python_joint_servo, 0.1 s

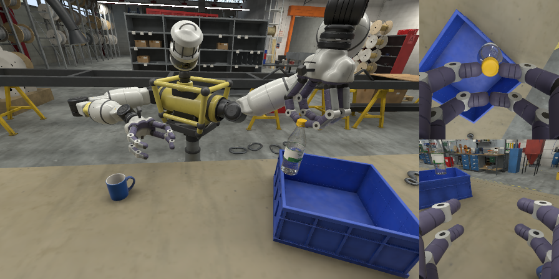R joints 87 29 -85 127 32 -27 148, 546 219 209, 25 95 -17, 97 -26 0, 110, tips 29 -68 235, 29 68 234, -29 68 234, -29 -68 235. L joints 25 124 -1 93 -53 112 -121, 365 783 393, -1 -3 -100, -55 -84 3, 25, tips 30 26 212, 29 -24 212, -29 -12 207, -29 12 207. Torso joints 438. Camera 1066 813 631, -76 -47 -45, -54 84 3
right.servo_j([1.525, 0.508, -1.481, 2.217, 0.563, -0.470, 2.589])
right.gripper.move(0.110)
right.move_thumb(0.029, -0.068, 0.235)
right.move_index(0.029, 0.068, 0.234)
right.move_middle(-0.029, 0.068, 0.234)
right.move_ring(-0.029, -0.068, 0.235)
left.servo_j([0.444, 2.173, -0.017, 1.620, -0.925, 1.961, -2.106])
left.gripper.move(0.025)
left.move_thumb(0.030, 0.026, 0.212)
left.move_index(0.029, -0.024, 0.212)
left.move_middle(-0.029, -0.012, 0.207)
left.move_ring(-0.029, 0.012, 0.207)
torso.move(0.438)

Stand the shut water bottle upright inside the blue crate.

right.servo_j([1.527, 0.507, -1.481, 2.217, 0.564, -0.473, 2.590])
right.move_thumb(0.029, -0.069, 0.234)
right.move_ring(-0.029, -0.069, 0.234)
left.servo_j([0.486, 2.303, -0.226, 1.564, -0.901, 1.875, -2.202])
left.gripper.move(0.010)
left.move_thumb(0.030, 0.018, 0.207)
left.move_index(0.029, -0.011, 0.205)
left.move_middle(-0.029, -0.010, 0.205)
left.move_ring(-0.029, 0.010, 0.206)
